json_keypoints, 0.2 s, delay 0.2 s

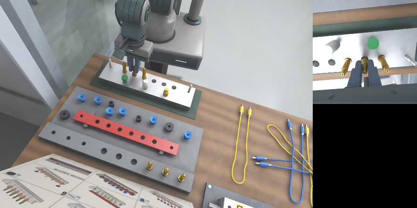R 358 -35 60, -1 0 -100, -14 -99 0, 11. Camera 812 80 588, -53 -2 -85, -18 98 9
{"arm": {"points": [359.3, -35.1, 180.0, 360.6, -19.9, 60.0, 356.3, -50.4, 60.1]}}

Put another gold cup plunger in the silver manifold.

{"arm": {"points": [359.3, -35.0, 179.9, 361.6, -13.5, 59.9, 355.4, -56.8, 60.0]}}
